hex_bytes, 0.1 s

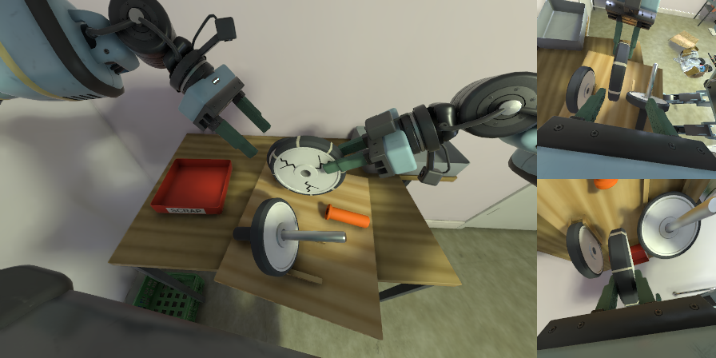R 124 241 260, -73 65 22, -28 1 -96, 28. L -21 197 276, 70 68 -21, -28 0 -96, 70. Base. Head 12 49. Camera 1161, 0 75 66, 100 0 0

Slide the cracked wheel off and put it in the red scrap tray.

800800800800800800FFF82E7AB8227FF7E98045C4800800800800800
